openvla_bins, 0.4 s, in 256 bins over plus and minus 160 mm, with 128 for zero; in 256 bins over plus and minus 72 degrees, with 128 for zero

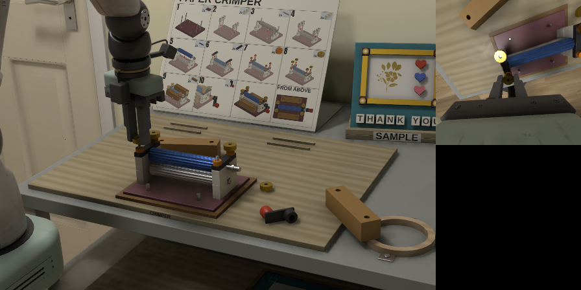R -148 -17 1353, 5 92 38, 76 22 -62, 22. Camera 611, -5 -92 -38

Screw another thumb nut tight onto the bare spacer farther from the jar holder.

128 133 130 129 139 132 41
